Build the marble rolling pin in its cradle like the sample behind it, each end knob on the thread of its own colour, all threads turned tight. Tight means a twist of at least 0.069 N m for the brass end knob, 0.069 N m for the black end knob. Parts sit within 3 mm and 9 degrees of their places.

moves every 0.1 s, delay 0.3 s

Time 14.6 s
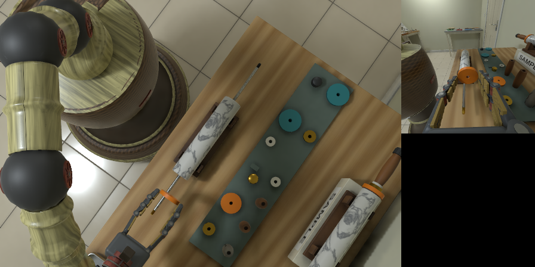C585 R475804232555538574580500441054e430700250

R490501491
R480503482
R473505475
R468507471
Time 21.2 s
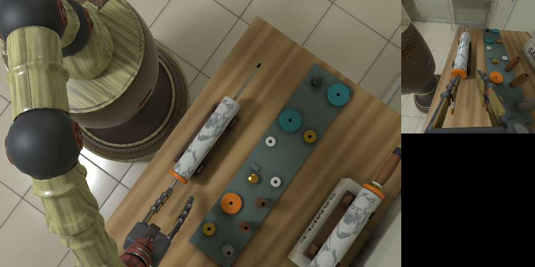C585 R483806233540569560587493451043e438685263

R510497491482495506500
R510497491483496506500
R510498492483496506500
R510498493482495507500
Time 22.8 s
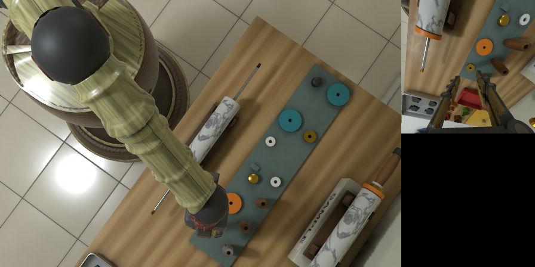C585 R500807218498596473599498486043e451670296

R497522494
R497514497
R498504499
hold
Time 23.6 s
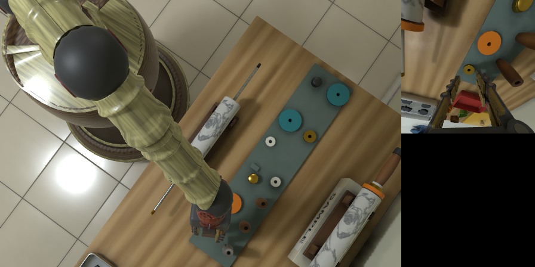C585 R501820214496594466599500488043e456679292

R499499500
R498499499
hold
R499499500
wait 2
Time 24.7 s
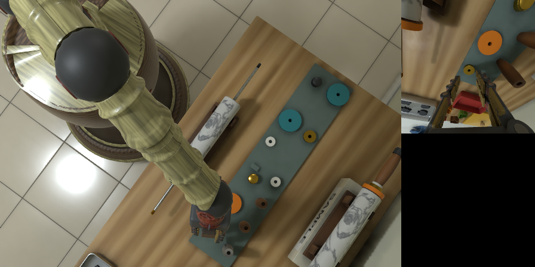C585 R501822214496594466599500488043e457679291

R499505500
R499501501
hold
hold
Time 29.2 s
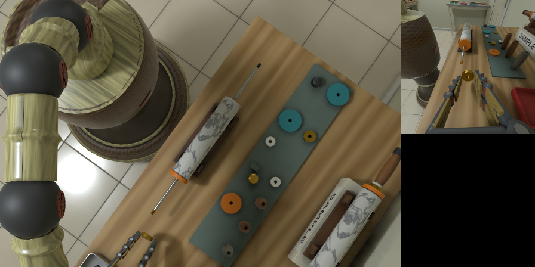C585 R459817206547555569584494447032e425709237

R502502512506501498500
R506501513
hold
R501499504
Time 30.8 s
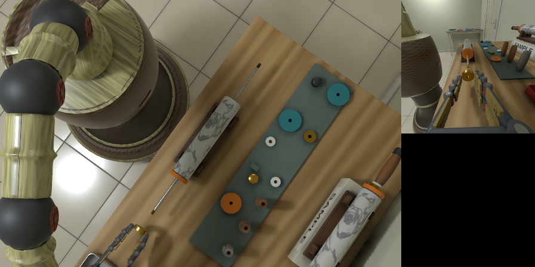C585 R455819211556534576580500441032e419720232

R511499517
R509499515
R506499510
R504499507
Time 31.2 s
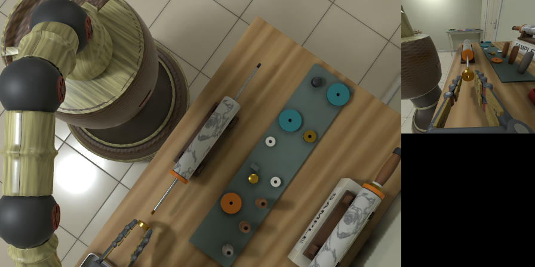C585 R458819215556534576580500441032e420718233

R504500507
R504501507
R504501507
R504500507
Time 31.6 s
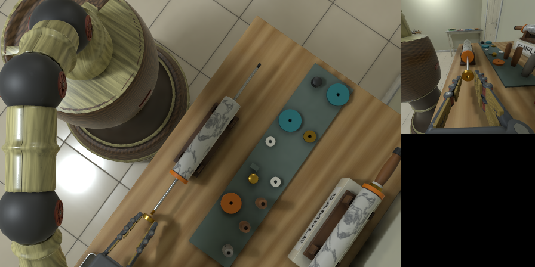C585 R460820219556534576580500441032e422716235

R504498508
R503498506
hold
hold
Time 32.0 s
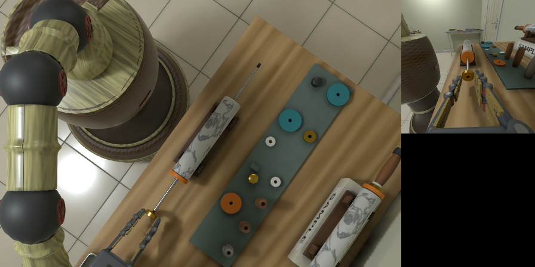C585 R462820221556534576581500441032e423715235

hold
hold
R503498506
R507498512
R514498521
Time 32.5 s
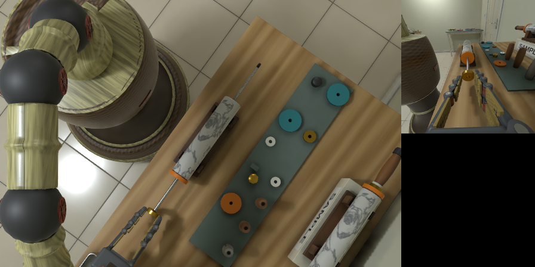C585 R463820222556534576581500441032e424715236

R519499529
R522499533
R522498532
R519498529
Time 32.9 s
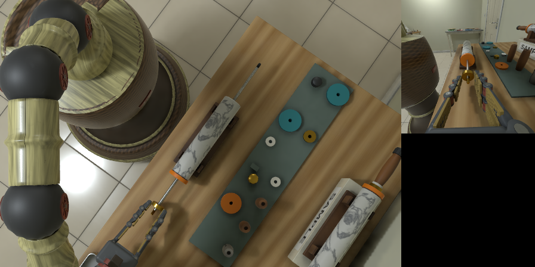C585 R467820228556534576580500441033e426712237

R515498524
R509498516
R505498508500500500514
hold
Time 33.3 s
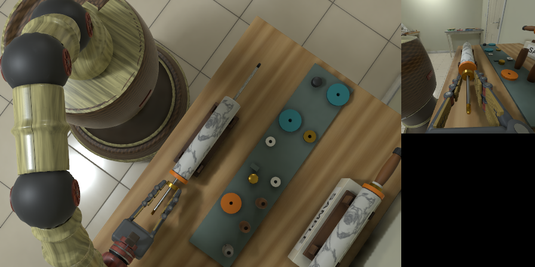C585 R476820240556534576581500441032e432707242

R501498503
hold
hold
hold
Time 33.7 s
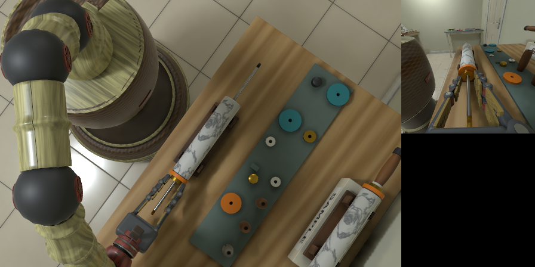C585 R478820243556535575580500441032e433706244

hold
hold
hold
hold
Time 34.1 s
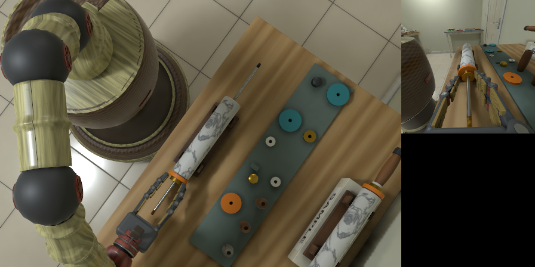C585 R478820243556535575580500441045e433706244

R498492500500500500490
R497485497
R496474494499500500500
R496468493498499500500
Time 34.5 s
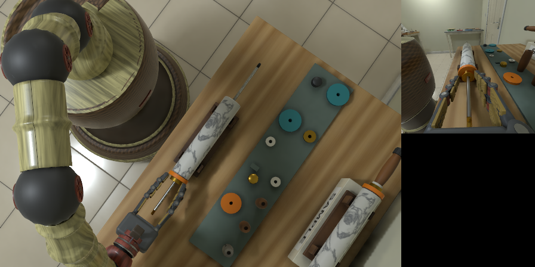C585 R478820243556534575580500440045e433706244

R504470497494497501500
R515477504490495503500
R525484511486493504500
R530489514484492504500
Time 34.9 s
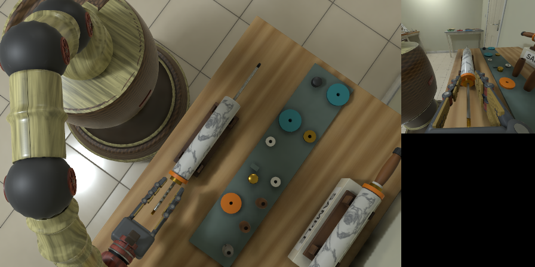C585 R477809240555536575581499441036e432699247

R531491516483492504500
R531492516483492504500
R531493516483492504500
R531495516483492505500
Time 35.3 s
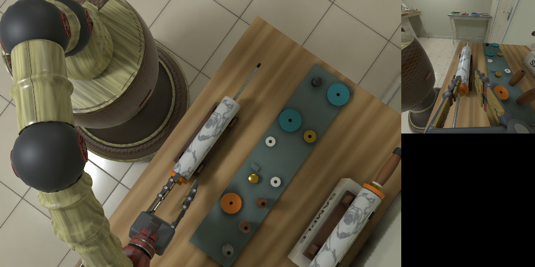C585 R488804244545555571587493451036e440686258

R531495517483493505500
R532494517483493504500
R531495518483492504500
R531495518483492504500
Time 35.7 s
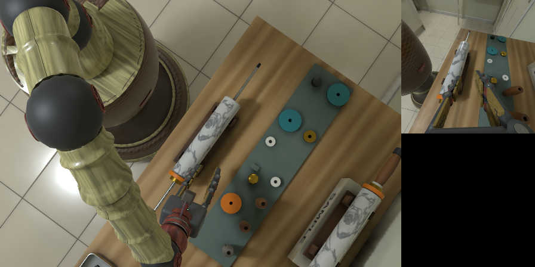C585 R502802250532574559593489464036e448676273

R532495518483492504500
R532495517483492504500
R531497517483492504500
R530500517483493504500
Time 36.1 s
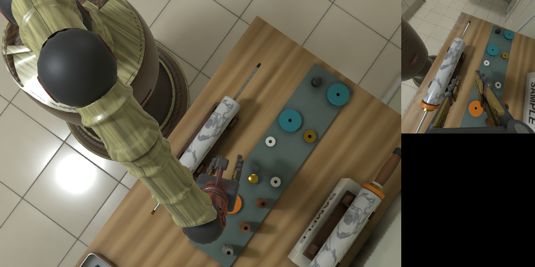C585 R515801258520589542597488478036e454669288

R529503517483493503500
R528506517483492503500
R527509517483492504500
R525513515484493504500
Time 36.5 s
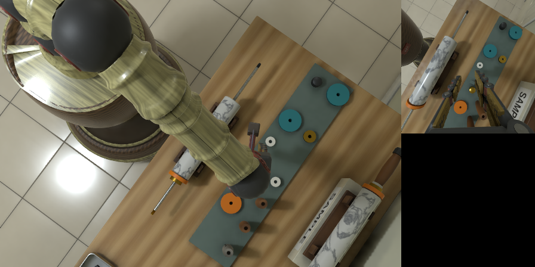C585 R529801264510598520599492492036e459665299

R521519512487494503500
R514524508491495502500
R507528503495497500500
R501528499
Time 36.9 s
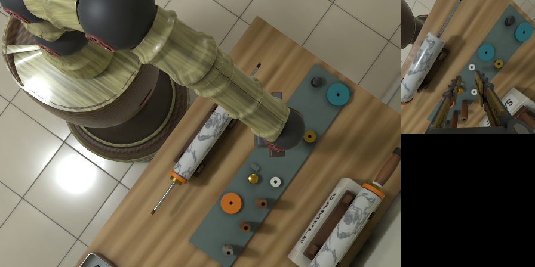C585 R541806271502600496600498504036e468667307

R498522498
R498514498
R498506499
hold
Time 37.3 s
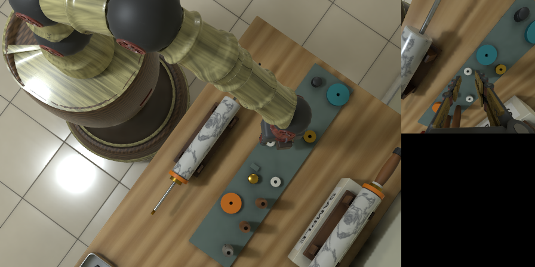C585 R544818272501599490600500508036e476673308

hold
hold
hold
hold
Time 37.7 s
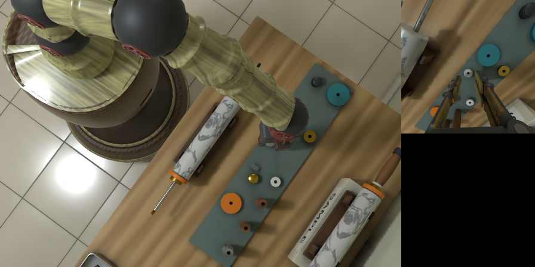C585 R544821272501599490600500508036e478675307

R499498499
R498498498
hold
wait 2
R499502500
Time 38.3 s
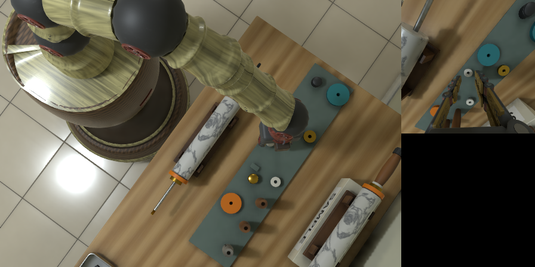C585 R544821272501599490600500508036e478675306

R499507500
R499513499
R499515499
R498512500
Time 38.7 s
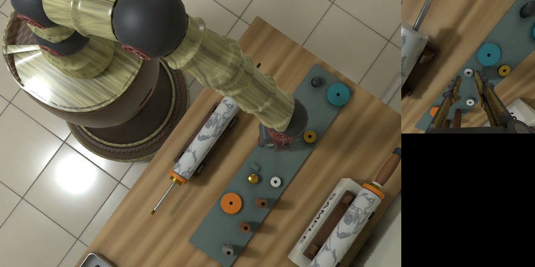C585 R544822271501599490600500508036e478675306

R498506500
R499501500499500500500
hold
hold
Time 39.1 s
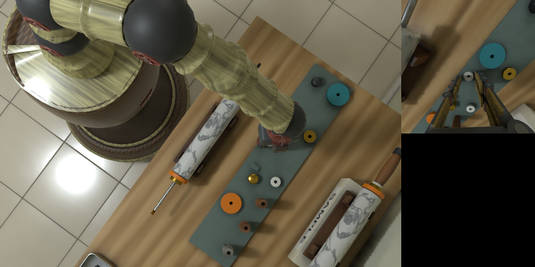C585 R544828271501600490600500508036e481678305

hold
R498501500500500500484
hold
hold
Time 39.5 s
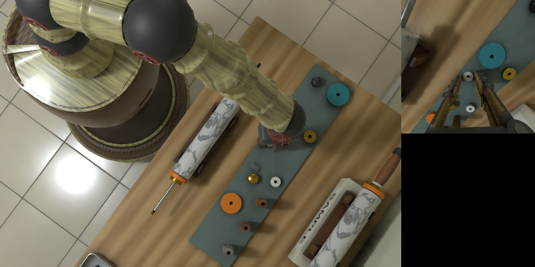C585 R544828271501599489600500508036e481679305

hold
hold
hold
hold
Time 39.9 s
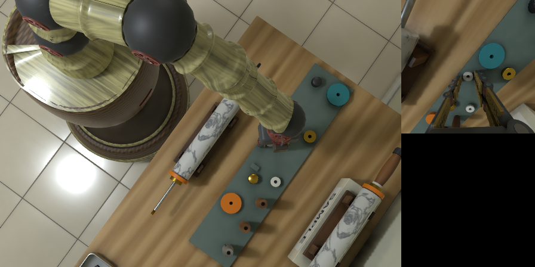C585 R544828271502599490600499508032e481679305

hold
hold
hold
hold
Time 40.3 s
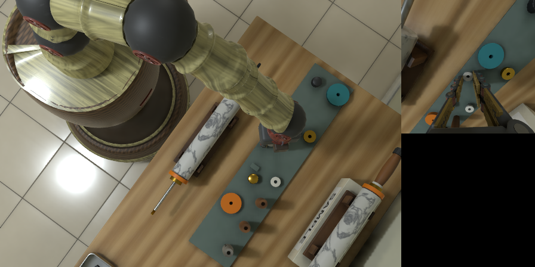C585 R545828271502599490600499508026e481679305

R497495500
R497488499
R497476497501500500500
R493470494503501499500
R484474486507503498500
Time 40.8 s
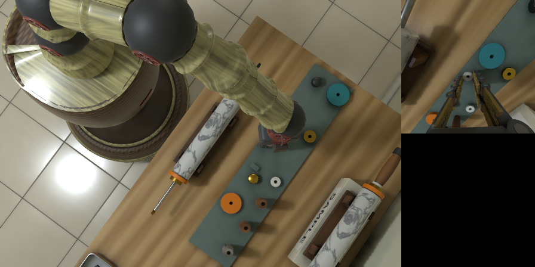C585 R544828271501599490600500508026e481678305

R475483477512505497500
R468490470516506497500
R465494466517506496500
R464495466517507496500
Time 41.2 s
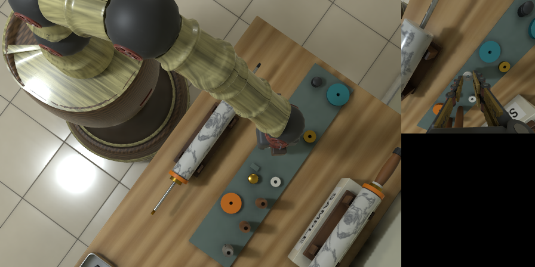C585 R541818269503600494600498506026e474672305

R464495466516507496500
R464494467516506496500
R463495467517506496500
R464496467517507495500
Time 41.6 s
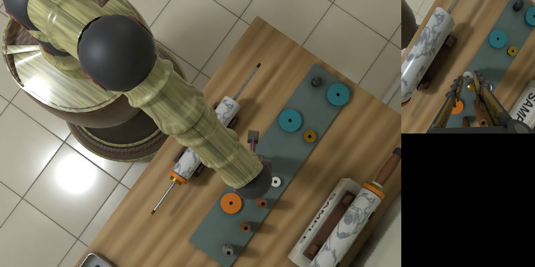C585 R527815255510598518599491495026e466672292

R464497468517507496500
R464497469517507496500
R464496469517506496500
R464497469517506496500
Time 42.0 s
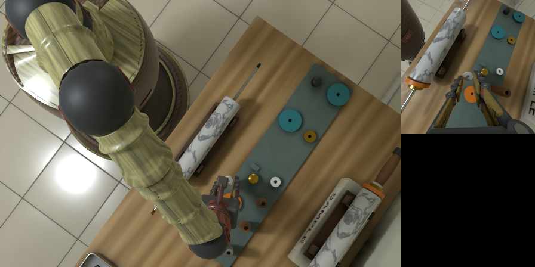C585 R512813241520590540598486483026e458677276

R464497470517507496500
R464498471517507496500
R463499473517506496500
R462501477517506496500
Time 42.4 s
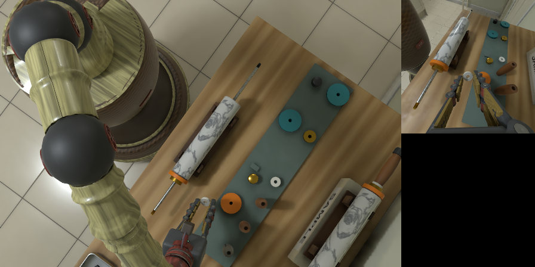C585 R497812227531575558594485470026e449687258

R461503480517507496500
R460506484517507496500
R458508487517506496500
R457510490518506496500
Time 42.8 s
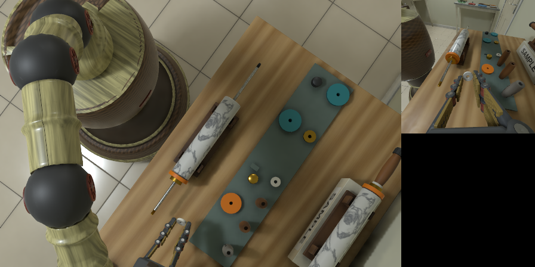C585 R481812215542556571589488457026e438701242

R458511493517506497500
R467511499514505497500
R480509505510503498500
R495506510506501499500
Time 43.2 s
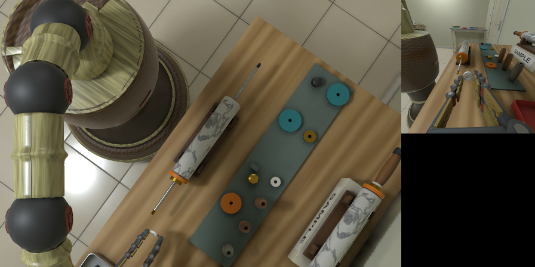C585 R463815208553534578584494446026e425718230

R504503512
R505501509500500501500
hold
hold
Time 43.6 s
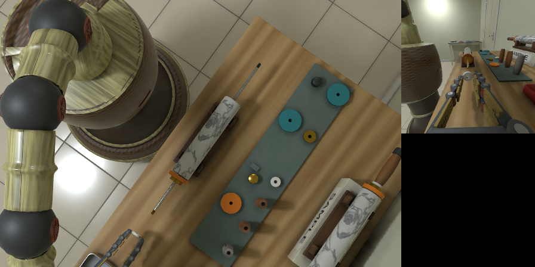C585 R453819209559519579580499440026e417730227

hold
hold
hold
R501498503
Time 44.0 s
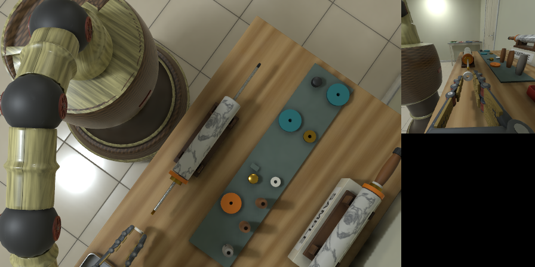C585 R454820211559519579580500440026e418729227

R501498503
R501498503
hold
hold
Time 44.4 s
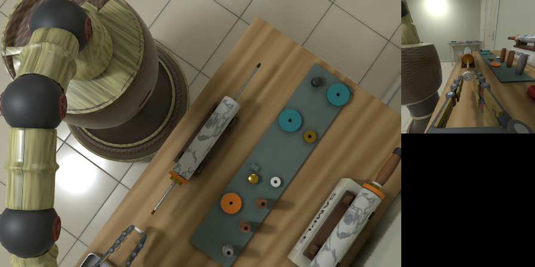C585 R455820211559519579580500440026e418729227

R502499504
R505499508
R509498514
R512498518
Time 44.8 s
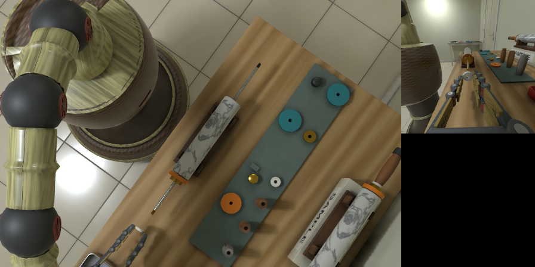C585 R455820211559519579580500440026e418728227

R512498517
R508499512
R505499508
R504501507
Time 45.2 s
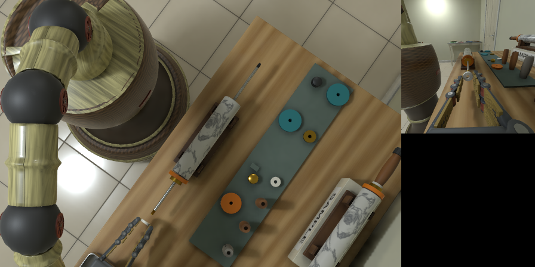C585 R459820217558519579580500440026e420726229

R504502507
R504502507
R504500508
R505498509
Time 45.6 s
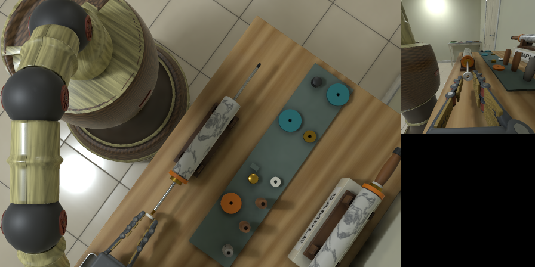C585 R462821220559519579580500440026e422724230

hold
hold
hold
R500498503
